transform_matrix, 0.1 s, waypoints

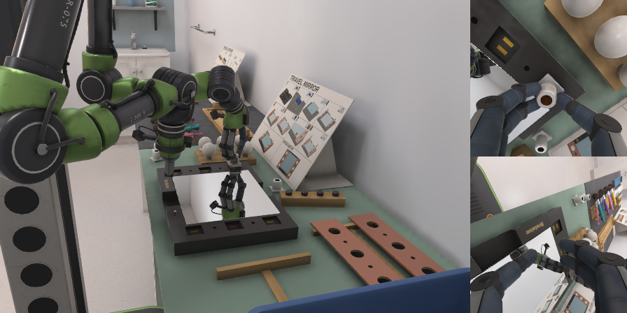R 196 4 131, 8 72 -69, 21 66 72, 27, tips 0 -23 145, 12 22 147, -12 22 146. L 403 142 74, 0 -1 -100, 77 64 0, 16, tips 0 16 145, 12 -18 146, -12 -16 147. Base. Camera 92 -910 505, 26 89 -37, 96 -27 3
right matrix: -0.975 0.209 0.078 0.196 0.200 0.662 0.723 0.004 0.100 0.720 -0.687 0.131; gripper: 0.027; thumb: 0.000 -0.023 0.145; index: 0.012 0.022 0.147; middle: -0.012 0.022 0.146
left matrix: -0.637 0.771 0.002 0.403 0.770 0.637 -0.009 0.142 -0.008 -0.004 -1.000 0.074; gripper: 0.016; thumb: 0.000 0.016 0.145; index: 0.012 -0.018 0.146; middle: -0.012 -0.016 0.147
base: 0.000 0.000 0.000

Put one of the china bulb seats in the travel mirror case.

right matrix: -0.975 0.206 0.088 0.197 0.205 0.662 0.721 0.003 0.090 0.720 -0.688 0.131; index: 0.012 0.020 0.146; middle: -0.012 0.022 0.147
left matrix: -0.651 0.759 -0.028 0.405 0.759 0.650 -0.015 0.141 0.007 -0.031 -0.999 0.070; gripper: 0.002; thumb: 0.000 0.002 0.140; index: 0.012 -0.007 0.143; middle: -0.012 -0.002 0.142
